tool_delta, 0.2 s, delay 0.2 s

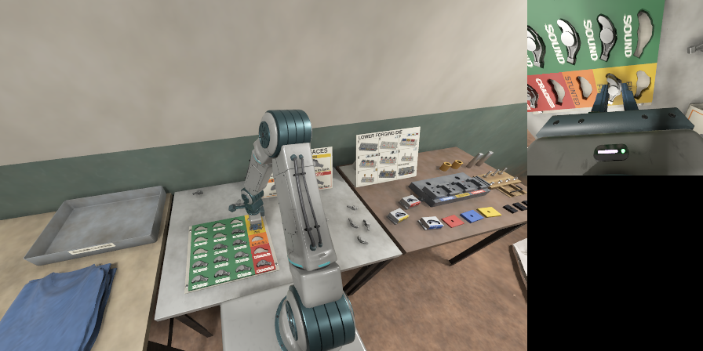R -42 752 470, 0 100 1, -22 -1 98, 23. Base. Camera 787, 0 68 73, 100 0 0

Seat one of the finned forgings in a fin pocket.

R500500506500500500477 B500500500
